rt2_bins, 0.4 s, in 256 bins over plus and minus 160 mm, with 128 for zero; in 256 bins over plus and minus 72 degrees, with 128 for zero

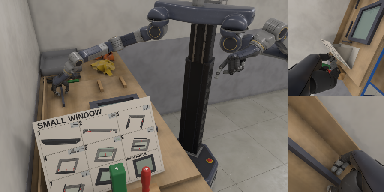R 489 -642 37, -11 -13 -99, 79 -62 0, 30, tips 15 24 125, 24 69 125, 6 69 125, -10 40 66, -21 39 60. L 400 301 331, 42 8 -90, -47 87 -14, 0, tips 33 -78 95, 29 -110 121, 6 -40 64, -10 -38 58, -22 -37 54. Base. Camera 1279 430 749, -73 -45 -51, -52 85 -1

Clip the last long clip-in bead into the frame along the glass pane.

0 128 128 128 128 128 128 202 128 134 128 128 125 128 128 123 128 128 128 128 128 128 128 128 128 128 128 128 128 255 128 128 128 128 128 128 128 128 128 128 128 128 128 128 128 128 128 128
